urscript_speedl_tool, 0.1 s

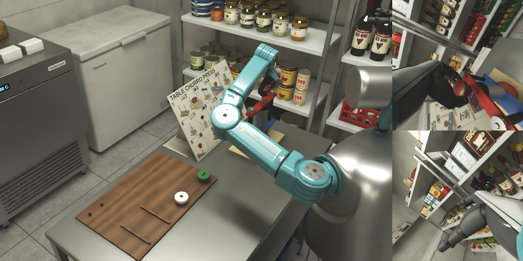R 651 444 1318, -81 -3 58, 58 2 81, 96, tips 15 -12 123, 21 106 124, 4 106 125. L 266 705 1246, -24 94 23, -67 2 -74, 41, tips 14 -19 124, 24 -74 125, 6 -75 125. Base. Camera 991, 0 59 81, 100 0 0

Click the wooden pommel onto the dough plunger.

speedl(in_tool([0.000, 0.000, 0.000, 0.00, 0.00, 0.00]), a=5) # right
rq_move(0) # right
set_thumb([0.000, 0.000, 0.000]) # right
set_index([0.000, 0.000, 0.000]) # right
set_middle([0.000, 0.000, 0.000]) # right
speedl(in_tool([-0.010, 0.001, -0.026, 0.00, 0.00, 0.00]), a=5) # left
rq_move(186) # left
set_thumb([0.000, 0.000, 0.000]) # left
set_index([0.000, 0.000, 0.000]) # left
set_middle([0.000, 0.000, 0.000]) # left
set_base([0.000, 0.000, 0.00])
